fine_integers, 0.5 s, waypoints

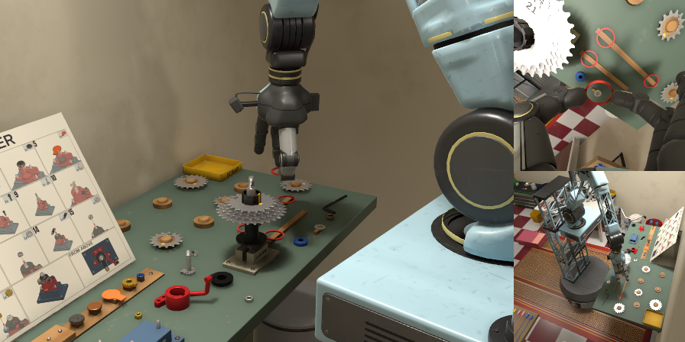R 549 -194 138, 4 -2 -100, 73 -68 4, 32, tips 0 -29 158, 30 111 167, 0 26 160, -30 112 167. Camera -206 791 618, 60 -72 -36, -77 -64 0
54856,-19360,13771,28483,12392,371,3228,0,-2925,15782,3034,11127,16700,0,2632,15982,-3034,11246,16682

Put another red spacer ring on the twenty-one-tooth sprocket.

53544,-12844,18565,30924,2900,75,1753,0,-2703,15699,3034,11119,16708,0,2225,15834,-3034,11238,16690
